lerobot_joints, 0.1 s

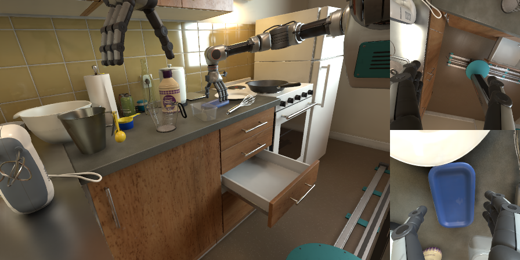R joints 83 20 -94 66 86 -84 -122, 722 -201 965, -1 -4 -100, -98 21 0, 114, tips 0 -67 145, 23 65 147, 0 65 147, -23 65 147. L joints -10 133 -1 101 -49 72 -82, 456 454 1216, 0 0 -100, 0 -100 0, 126, tips 0 76 145, 23 -74 147, 0 -74 147, -23 -74 147. Torso joints 772. Base. Camera 92 730 1210, 61 -70 -37, -77 -63 -8
{"right_j1.pos": 83.5, "right_j2.pos": 20.1, "right_j3.pos": -94.2, "right_j4.pos": 65.7, "right_j5.pos": 85.7, "right_j6.pos": -83.6, "right_j7.pos": -121.6, "right_grip.pos": 90, "right_thumb_x.pos": 0.0, "right_thumb_y.pos": -66.6, "right_thumb_z.pos": 144.8, "right_index_x.pos": 23.0, "right_index_y.pos": 64.8, "right_index_z.pos": 146.6, "right_middle_x.pos": 0.0, "right_middle_y.pos": 64.9, "right_middle_z.pos": 146.6, "right_ring_x.pos": -23.0, "right_ring_y.pos": 64.9, "right_ring_z.pos": 146.6, "left_j1.pos": -9.7, "left_j2.pos": 132.5, "left_j3.pos": -1.3, "left_j4.pos": 100.9, "left_j5.pos": -49.4, "left_j6.pos": 72.0, "left_j7.pos": -82.5, "left_grip.pos": 100, "left_thumb_x.pos": 0.0, "left_thumb_y.pos": 75.8, "left_thumb_z.pos": 144.9, "left_index_x.pos": 23.0, "left_index_y.pos": -74.1, "left_index_z.pos": 146.5, "left_middle_x.pos": 0.0, "left_middle_y.pos": -74.1, "left_middle_z.pos": 146.5, "left_ring_x.pos": -23.0, "left_ring_y.pos": -74.1, "left_ring_z.pos": 146.5, "t1.pos": 771.6, "forward.pos": 0.0, "left.pos": 0.0, "turn_left.pos": 0.0}

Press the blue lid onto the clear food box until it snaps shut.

{"right_j1.pos": 82.3, "right_j2.pos": 18.6, "right_j3.pos": -96.6, "right_j4.pos": 63.3, "right_j5.pos": 85.7, "right_j6.pos": -81.5, "right_j7.pos": -121.9, "right_grip.pos": 79, "right_thumb_x.pos": 0.0, "right_thumb_y.pos": -56.6, "right_thumb_z.pos": 144.9, "right_index_x.pos": 23.0, "right_index_y.pos": 56.8, "right_index_z.pos": 146.6, "right_middle_x.pos": 0.0, "right_middle_y.pos": 56.9, "right_middle_z.pos": 146.6, "right_ring_x.pos": -23.0, "right_ring_y.pos": 56.9, "right_ring_z.pos": 146.6, "left_j1.pos": -9.6, "left_j2.pos": 132.5, "left_j3.pos": -1.3, "left_j4.pos": 101.1, "left_j5.pos": -49.4, "left_j6.pos": 72.0, "left_j7.pos": -82.4, "left_grip.pos": 100, "left_thumb_x.pos": 0.0, "left_thumb_y.pos": 75.8, "left_thumb_z.pos": 144.9, "left_index_x.pos": 23.0, "left_index_y.pos": -74.1, "left_index_z.pos": 146.5, "left_middle_x.pos": 0.0, "left_middle_y.pos": -74.1, "left_middle_z.pos": 146.5, "left_ring_x.pos": -23.0, "left_ring_y.pos": -74.1, "left_ring_z.pos": 146.5, "t1.pos": 771.7, "forward.pos": 0.0, "left.pos": -0.1, "turn_left.pos": 0.0}
